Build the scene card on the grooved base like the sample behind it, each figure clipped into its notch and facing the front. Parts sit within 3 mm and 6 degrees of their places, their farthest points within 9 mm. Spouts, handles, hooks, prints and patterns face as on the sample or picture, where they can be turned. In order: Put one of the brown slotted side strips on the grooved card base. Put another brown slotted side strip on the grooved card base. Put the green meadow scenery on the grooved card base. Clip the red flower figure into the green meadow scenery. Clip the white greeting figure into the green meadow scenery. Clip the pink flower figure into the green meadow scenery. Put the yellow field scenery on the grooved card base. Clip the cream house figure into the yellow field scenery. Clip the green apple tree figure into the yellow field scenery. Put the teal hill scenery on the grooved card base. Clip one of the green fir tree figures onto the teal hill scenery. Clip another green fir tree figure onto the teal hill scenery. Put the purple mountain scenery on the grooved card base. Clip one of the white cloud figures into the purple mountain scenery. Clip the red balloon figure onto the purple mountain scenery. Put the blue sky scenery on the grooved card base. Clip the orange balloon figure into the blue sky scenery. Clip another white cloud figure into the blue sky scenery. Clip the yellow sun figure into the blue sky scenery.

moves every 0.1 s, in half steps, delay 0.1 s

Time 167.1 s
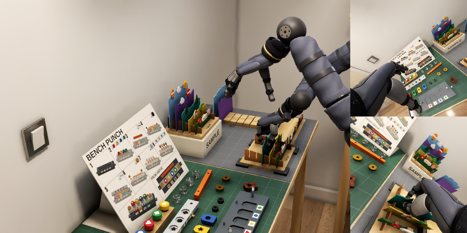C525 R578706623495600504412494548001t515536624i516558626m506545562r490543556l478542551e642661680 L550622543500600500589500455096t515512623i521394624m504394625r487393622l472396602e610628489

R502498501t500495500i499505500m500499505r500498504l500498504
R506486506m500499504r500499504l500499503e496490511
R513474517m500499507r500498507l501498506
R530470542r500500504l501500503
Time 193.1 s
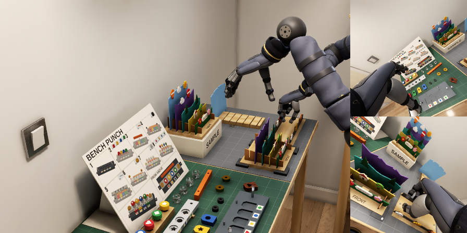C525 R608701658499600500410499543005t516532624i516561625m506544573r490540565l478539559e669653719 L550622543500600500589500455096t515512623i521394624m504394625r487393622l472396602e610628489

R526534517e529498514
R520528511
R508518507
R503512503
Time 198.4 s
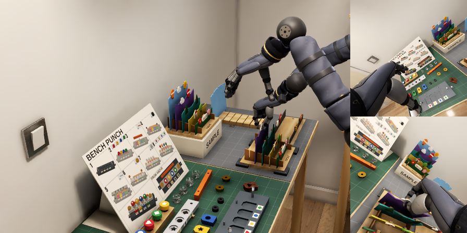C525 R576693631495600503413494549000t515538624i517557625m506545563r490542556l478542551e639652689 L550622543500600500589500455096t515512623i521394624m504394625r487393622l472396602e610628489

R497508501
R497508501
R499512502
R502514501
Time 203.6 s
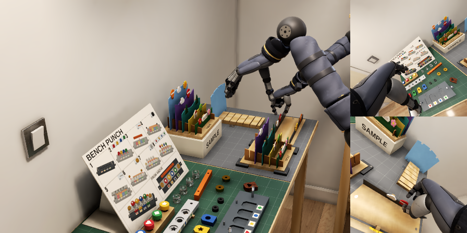C525 R608713699500600500410500544010t515530624i515565626m507544574r490540566l479539560e695642733 L550622543500600500589500455096t515512623i521394624m504394625r487393622l472396602e610628489

R500528500i501494500
R500514500500500500500t500504500i500495500
Rt500504500i501494500
Rt500502500i500495500
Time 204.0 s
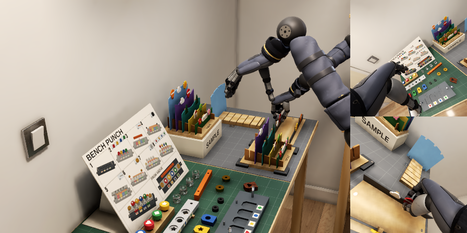C525 R608719699500600500410500544001t515534624i516558626m506544574r490540566l479539560e694645731 L550622543500600500589500455096t515512623i521394624m504394625r487393622l472396602e610628489

Rt501503499i501495498m500500499
R502498501t501508497i502491496m500500497r500500498l500500498
R500486500t501512496i502488495r500500497l501500497
R498468493t501511496m500500497r500500497
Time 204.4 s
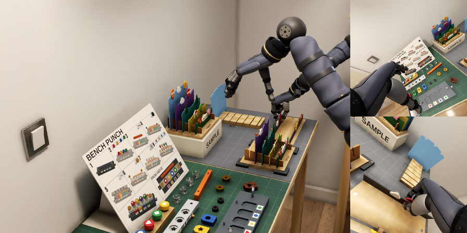C525 R608719699500600500410500544000t515536624i516556626m506544573r490540565l479539559e694645731 L550622543500600500589500455096t515512623i521394624m504394625r487393622l472396602e610628489

R487452475t501510497m500500497r500500497l501501497e480488504
R476444454m500500497r500500497e461496497
R467442436501500503500m500500497r500500497l500500498e445508488
R462444426501502503500m500500497r500500497l500500498e433514479
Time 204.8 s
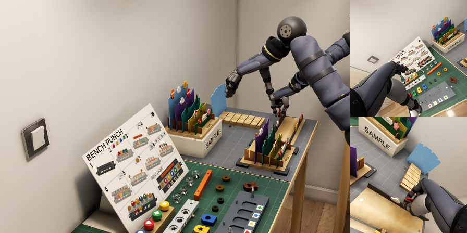C525 R606711695500600500410500544000t515536624i516556626m507544569r490540562l479540556e690643732 L550622543500600500589500455096t515512623i521394624m504394625r487393622l472396602e610628489

R459448421e421516471
R460452419502500501500i502489496m500500497r500501497l500501498e417516464
R461456415501500503500e416516455
R457460414501502503500e414512448
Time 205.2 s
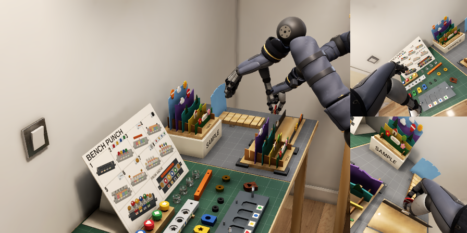C525 R598699678498600501411498545000t515536624i516556626m507544566r490540559l479540553e674647726 L550622543500600500589500455096t515512623i521394624m504394625r487393622l472396602e610628489

R457464414501502503500m500501498r500501499l500501499e415510440
R457470414e419508435
R459482416501500503500e428508433
R460492425r499502499
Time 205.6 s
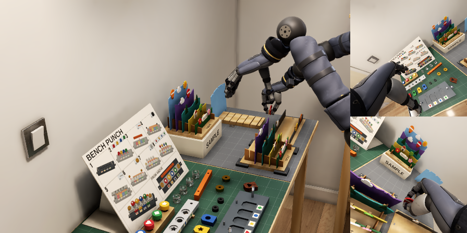C525 R588690657497600502411496546000t515536624i516556626m507545563r490541557l478541551e655649713 L550622543500600500589500455096t515512623i521394624m504394625r487393622l472396602e610628489

R475508449
R489518475
R497516491
R499508497
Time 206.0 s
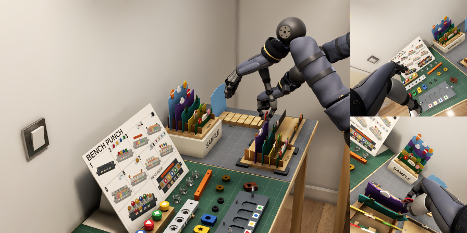C525 R581691645496600503411495546000t515536624i516556626m507545563r490543556l478542551e647651702 L550622543500600500589500455096t515512623i521394624m504394625r487393622l472396602e610628489

hold
hold
hold
R500500500
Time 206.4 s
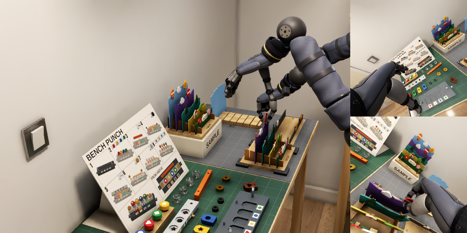C525 R581692645496600503411495546000t515536624i516556626m507545563r490543556l478542551e647652702 L550622543500600500589500455096t515512623i521394624m504394625r487393622l472396602e610628489

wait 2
R502502501500502500500
R502506501497504501500
R502508501
R499508502
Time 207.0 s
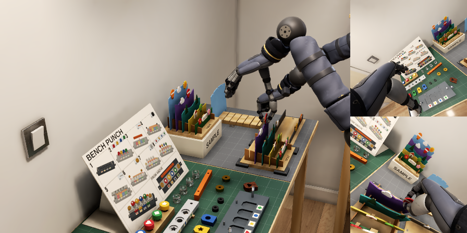C525 R581693645495600502412495547000t515536624i516556626m507545563r490543556l478542551e647652702 L550622543500600500589500455096t515512623i521394624m504394625r487393622l472396602e610628489

R497508501
R497508501
R500510500
R502512501
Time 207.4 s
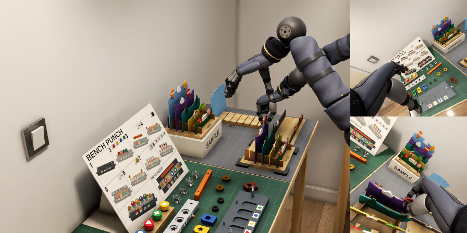C525 R581695645495600501412495547000t515536624i516556626m507545563r490543556l478542551e648653702 L550622543500600500589500455096t515512623i521394624m504394625r487393622l472396602e610628489

R502510501
hold
hold
hold
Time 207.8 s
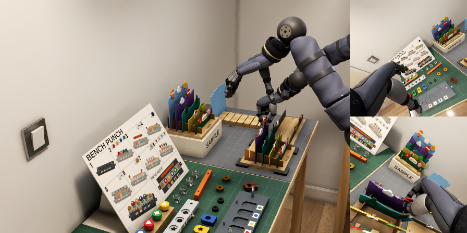C525 R581696645495600502412495547000t515536624i516556626m507545563r490543556l478542551e648654702 L550622543500600500589500455096t515512623i521394624m504394625r487393622l472396602e610628489

R502512501t502513495i502486494
R502520501t502514495i502485494
R502522501
R502520501i503485494
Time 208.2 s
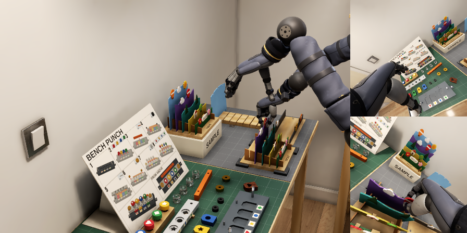C525 R581698645495600501412495547000t515536624i516555625m507545563r490543556l478542551e649654701 L550622543500600500589500455096t515512623i521394624m504394625r487393622l472396602e610628489

hold
R502514501
hold
hold
hold
